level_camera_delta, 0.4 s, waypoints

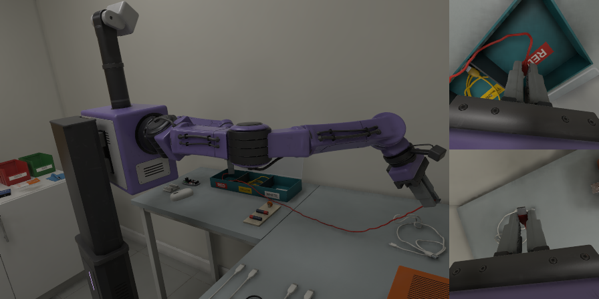R 465 379 706, 49 86 -9, -68 32 -66, 14. L -26 502 1425, 0 100 0, 3 0 100, 10. Base. Camera 573, -3 26 96, 99 12 0

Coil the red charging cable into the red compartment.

R499509501501501500487 L498552501500499500490 B500500500
